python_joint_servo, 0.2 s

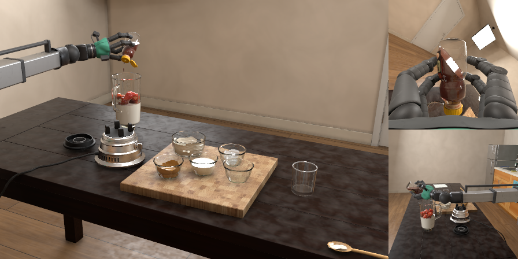R joints -93 157 179 -96 -42 136, 170 1005 1122, 63 77 7, 48 -46 74, 50, tips 19 -34 146, 18 32 146, -18 27 146, -18 -31 146. Torso joints 775. Camera 1280 -672 1500, -41 84 -35, 90 44 1
arm.servo_j([-1.615, 0.157, 0.179, -1.675, -0.734, 2.381])
arm.gripper.move(0.050)
arm.move_thumb(0.019, -0.034, 0.146)
arm.move_index(0.018, 0.032, 0.146)
arm.move_middle(-0.018, 0.027, 0.146)
arm.move_ring(-0.018, -0.031, 0.146)
torso.move(0.775)

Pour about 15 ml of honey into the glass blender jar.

arm.servo_j([-1.607, 0.154, 0.176, -1.694, -0.740, 2.570])
arm.gripper.move(0.035)
arm.move_thumb(0.018, -0.011, 0.139)
arm.move_index(0.018, -0.001, 0.135)
arm.move_middle(-0.018, -0.004, 0.133)
arm.move_ring(-0.018, 0.000, 0.135)
